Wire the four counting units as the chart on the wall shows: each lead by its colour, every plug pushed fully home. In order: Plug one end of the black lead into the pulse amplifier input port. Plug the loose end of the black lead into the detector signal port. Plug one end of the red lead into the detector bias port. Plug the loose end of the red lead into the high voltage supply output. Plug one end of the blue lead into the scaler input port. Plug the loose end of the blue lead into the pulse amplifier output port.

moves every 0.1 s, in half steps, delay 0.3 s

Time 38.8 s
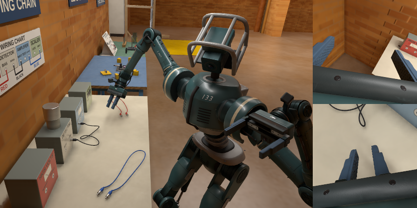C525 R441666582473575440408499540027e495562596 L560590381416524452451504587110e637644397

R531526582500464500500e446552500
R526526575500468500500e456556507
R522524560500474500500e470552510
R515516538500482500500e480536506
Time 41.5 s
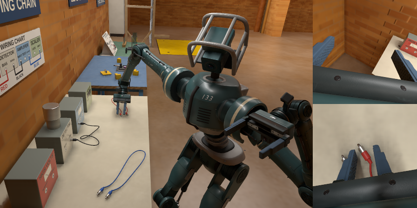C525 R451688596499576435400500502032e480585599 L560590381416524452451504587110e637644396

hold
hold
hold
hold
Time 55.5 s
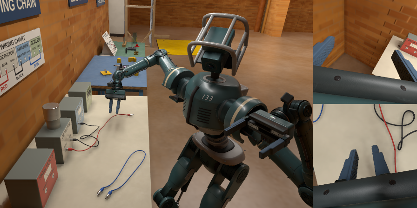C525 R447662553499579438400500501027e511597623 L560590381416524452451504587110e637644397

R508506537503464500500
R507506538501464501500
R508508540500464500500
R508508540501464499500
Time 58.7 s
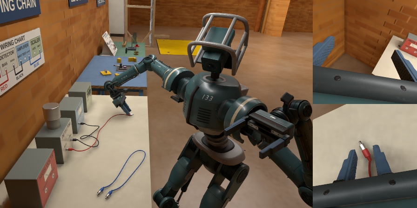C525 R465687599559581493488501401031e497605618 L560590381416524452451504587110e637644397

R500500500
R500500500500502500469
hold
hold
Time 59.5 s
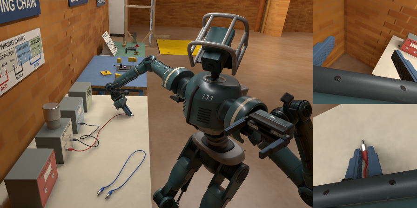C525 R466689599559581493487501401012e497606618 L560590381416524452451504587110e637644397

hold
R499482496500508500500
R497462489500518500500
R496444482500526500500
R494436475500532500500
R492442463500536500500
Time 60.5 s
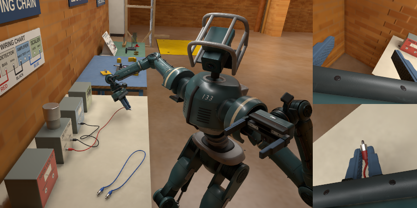C525 R464673590553581475456501410012e503601620 L560590381416524452451504587110e637644397

R476498416497538500500
R476498416500536500500
R476500416500536500500
R476500416499538501500
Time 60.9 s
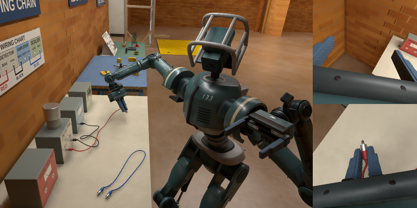C525 R459671573544581460432501427012e501602620 L560590381416524452451504587110e637644397

R478500418499538501500
R478500418500538500500
R475500418500538500500
R475500418501538501500
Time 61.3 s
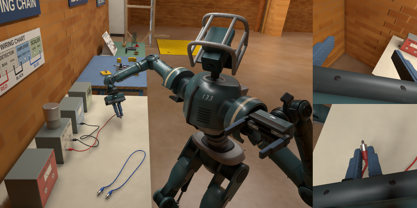C525 R454671554531581450415501448012e499604619 L560590381416524452451504587110e637644397

R476500419501538501500
R475498421499538501500
R475500421499538501500
R475500421500538500500
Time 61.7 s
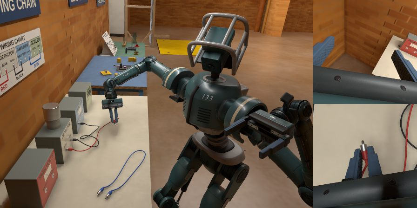C525 R449671536516581444403501474012e494607617 L560590381416524452451504587110e637644397

R475500421500538500500
R475500421500538500500
R475498421500538500500
R475498424500540500500
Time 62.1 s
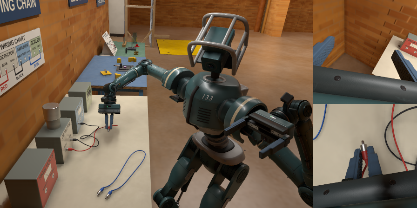C525 R444671519499581442400501502012e486613612 L560590381416524452451504587110e637644397

R475500424500540500500
R475500424499538501500e451530442
R475498424499538501500
R475496424500540500500
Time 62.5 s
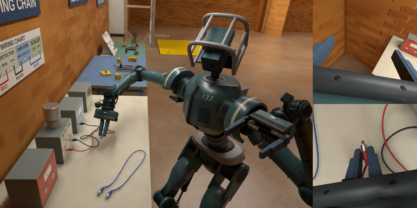C525 R439671501483581444405501530012e476621602 L560590381416524452451504587110e637644397

R475500424500540500500
R476500425500538500500
R476500425500538500500
R476498425500538500500
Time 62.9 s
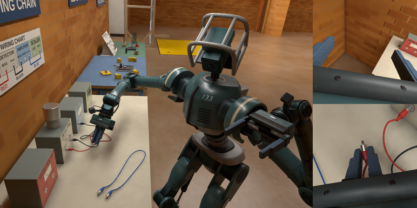C525 R433670484468581451417501556012e465628585 L560590381416524452451504587110e637644397

R479500425501538501500
R478500426500538503500
R478500426499538501500
R479500425500538500500
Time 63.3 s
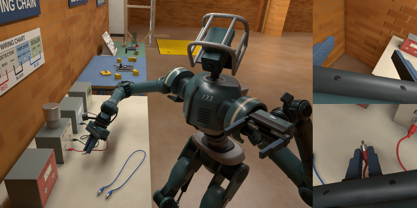C525 R428670465454581464439500579012e459633563 L560590381416524452451504587110e637644397

R481500426500538500500
R476504433500538500500
R472510440500536500500
R466522457500536500500
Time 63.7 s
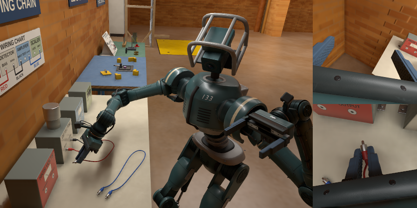C525 R424670451446581477461500592012e459634539 L560590381416524452451504587110e637644397

R461530472500534500500
R465530487500526500500
R472524497499518501500e511490469
R484516501499510501500
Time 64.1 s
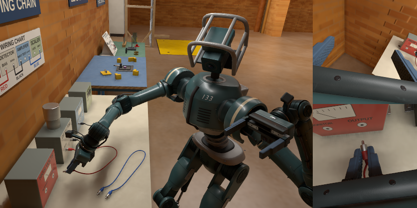C525 R416674441442581493487500599012e465633519 L560590381416524452451504587110e637644397

hold
R500502500
hold
R499500501
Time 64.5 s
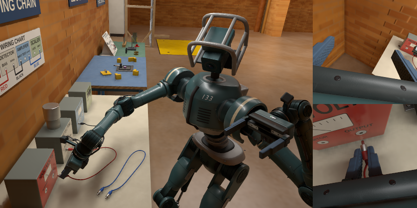C525 R413677440441581497496501600012e466632514 L560590381416524452451504587110e637644397

R493498501
R484496501
R482496498
R483498500
R483500500
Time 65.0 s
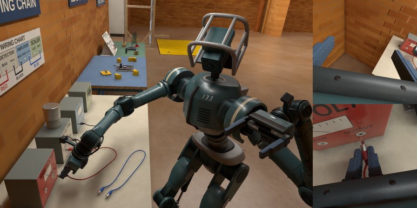C525 R411677441441581497496501600012e466631514 L560590381416524452451504587110e637644397

R482500498
R480500500
R477500500
hold
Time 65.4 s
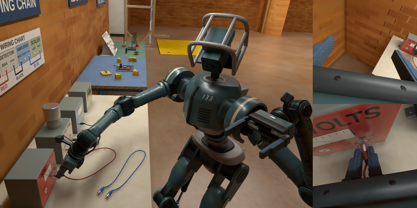C525 R408677440442581497496500600012e467630512 L560590381416524452451504587110e637644397

hold
R493500501
R500500503
R501500501
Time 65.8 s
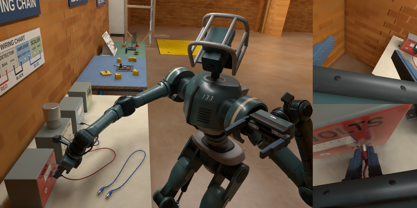C525 R406677440442582498496500600012e468630511 L560590381416524452451504587110e637644397

hold
hold
R501498501500500500515
hold
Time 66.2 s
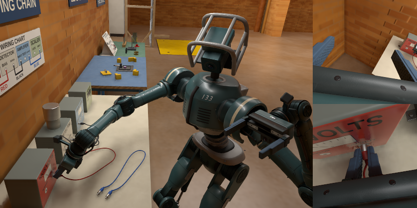C525 R406677440441581497496501600012e467630512 L560590381416524452451504587110e637644397

hold
hold
R508492500
R523474500
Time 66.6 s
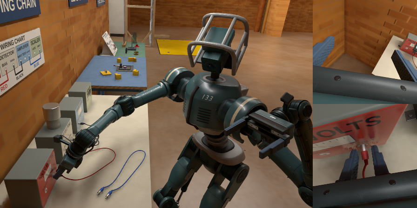C525 R407677441441581497496501600027e467630512 L560590381416524452451504587110e637644397

R541458502
R561448505
R562456506500492500500
R548474503499476501500
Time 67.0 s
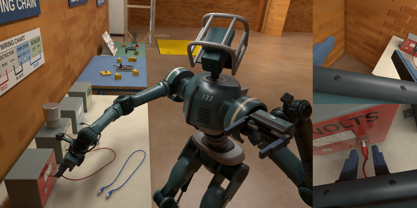C525 R412672441441581497496501600027e465629515 L560590381416524452451504587110e637644397

R538490502500468503500
R538498502499466504500
R538502502497464503500
R534504503497464503500
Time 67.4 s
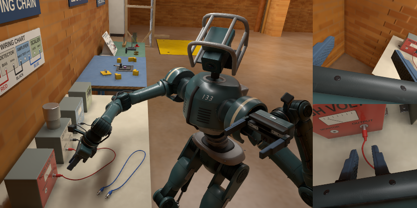C525 R423665441441580488481501598027e462629523 L560590381416524452452504587110e637644397

R533506502497466503500
R534508500500466503500
R534508500499464504500
R537508503497464503500
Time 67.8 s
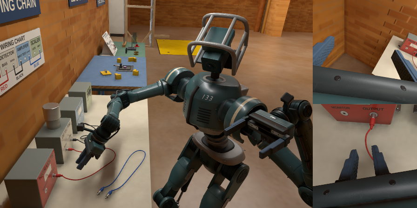C525 R431666442444578470456503590027e459632533 L560590381416524452452504587110e637644397

R540512503497464503500
R542514503497464503500
R544516504497466503500
R547518504499466504500
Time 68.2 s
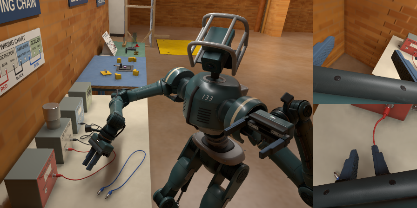C525 R439668442452576455433502574027e458633542 L560590381416524452451504587110e637644397

R548518506499466504500
R548518506497466503500
R542518506499470501500
R533514504499478501500
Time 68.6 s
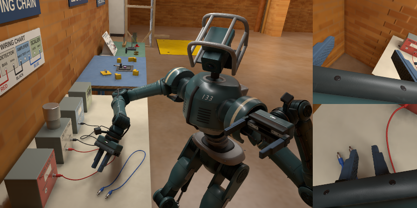C525 R450671444463574443416501555027e459636549 L560590381416524452451504587110e637644397

R518508502499488501500
R508502500500494500500
hold
hold
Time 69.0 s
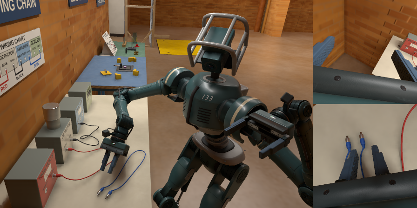C525 R457674445473572436408500539027e459637554 L560590381416524452451504587110e637644397

R497500500
R494508491
R492520477
R489530466
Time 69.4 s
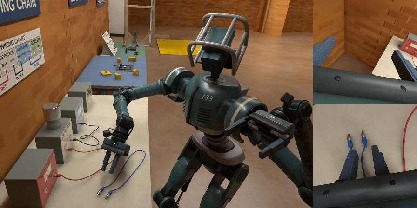C525 R457674445473573437408500539027e459637554 L560590381416524452451504587110e637644397

R485536459e503510460
R485536462
R487532470
R493530482
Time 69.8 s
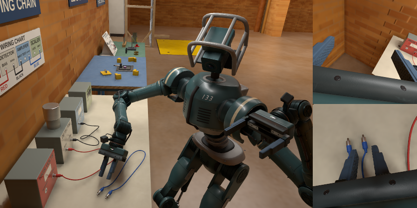C525 R454681437474573437408500539027e460639548 L560590381416524452451504587110e637644397

R496528487
R497520492
hold
R500502500
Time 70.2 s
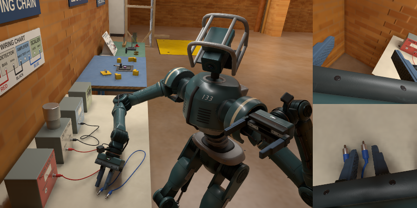C525 R453687433473573437408500539027e461642543 L560590381416524452451504587110e637644396

R500500500500500500473
hold
hold
hold
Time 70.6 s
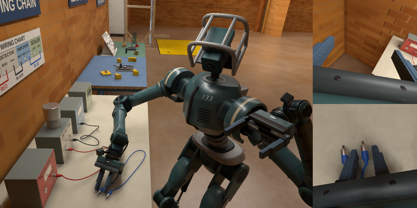C525 R452688432473573437408500539022e461642542 L560590381416524452451504587110e637644397

hold
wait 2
R499476507500504500500
R497448514500508500500
R493426530500512500500
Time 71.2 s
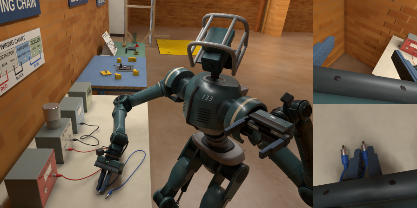C525 R452688432473573437408500539012e461642542 L560590381416524452451504587110e637644397

R490422549500516500500
R488442576500518500500e490470561
R487472598500518500500e497476582
R487492609500516500500
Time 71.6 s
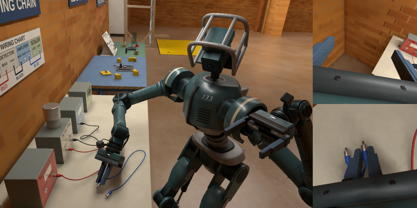C525 R451676437469572438411500545012e459637547 L560590381416524452451504587110e637644397

R488500610500516500500
R488500610500516500500
R488500613501516499500
R488502613501514499500
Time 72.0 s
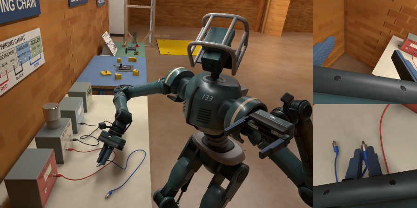C525 R449670458461572443417500556012e460633567 L560590381416524452452504587110e637644397

R488502610500514500500
R488502610501516501500
R490500612501516501500
R490500612500516500500
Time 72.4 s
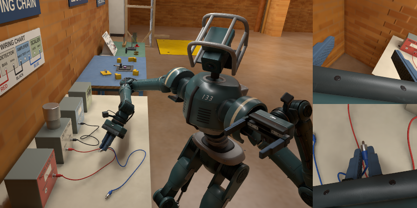C525 R446670483455572447424501565012e468628590 L560590381416524452452504587110e637644397

R488500610501514499500
R487500612501514499500
R487500612500514500500
R485500610500514500500e583438547
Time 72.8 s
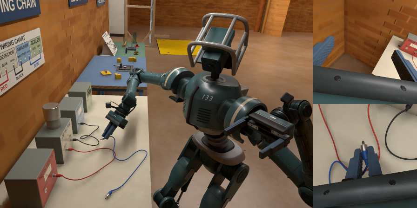C525 R443670507449572453433500574012e482617609 L560590381416524452452504587110e637644397

R484500609500514500500e583446539
R482498610500516500500
R482500610501516499500
R480500610501516499500
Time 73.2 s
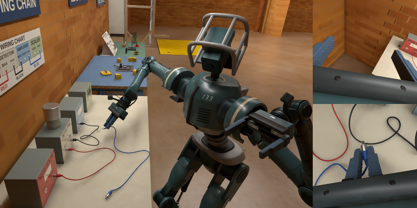C525 R440670531444572459441500581012e501603620 L560590381416524452451504587110e637644397

R478500609501514501500
R477500610501516501500
R475500609500516500500
R471498607500516500500
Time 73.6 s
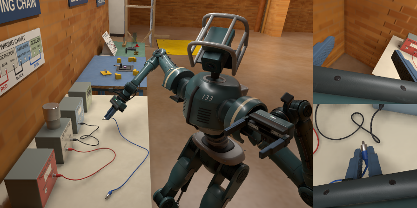C525 R435670559439572467452500588012e515592622 L560590381416524452451504587110e637644397

R468498607500516500500
R467500606500518500500
R466498607501518501500
R463498607501516501500e439450453
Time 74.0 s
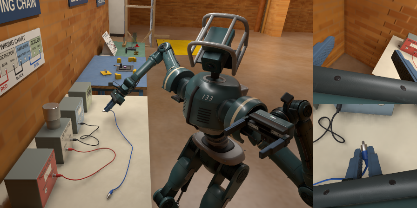C525 R429670579436572473462500592012e517581619 L560590381416524452451504587110e637644397

R461498606500516500500e437468456
R463500604500516500500e445492470
R463500604500516500500e451510481
R461502603500516500500e452522488
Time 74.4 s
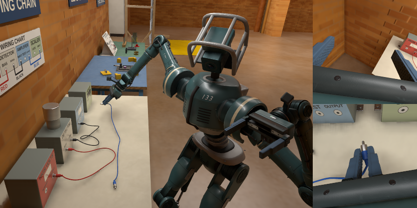C525 R420669606433572483475500597012e505571610 L560590381416524452451504587110e637644397

R460506596501516501500e455534494
R456516575501516501500e460544500
R456526549500514500500e466548503
R457532525501510499500
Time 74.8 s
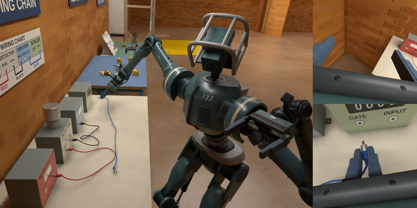C525 R412670628431572490487500599012e494576606 L560590381416524452451504587110e637644397

R465530510503508500500
R480518503
hold
hold
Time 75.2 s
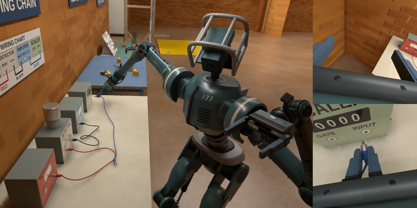C525 R403676635431573496495500600012e487585606 L560590381416524452451504587110e637644396

hold
hold
hold
hold
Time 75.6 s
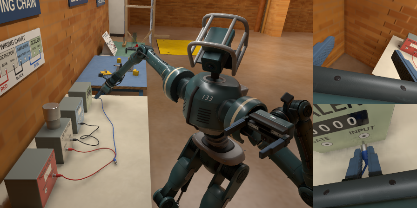C525 R402677635431572497495500600012e487586607 L560590381416524452451504587110e637644396

hold
hold
hold
hold
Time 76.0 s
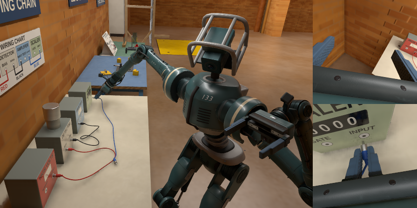C525 R402677635431572497495499600012e487586607 L560590381416524452451504587110e637644396

hold
hold
hold
hold
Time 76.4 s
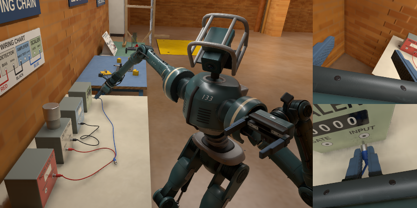C525 R402677635431572497495499600012e487586607 L560590381416524452451504587110e637644396

hold
hold
hold
hold
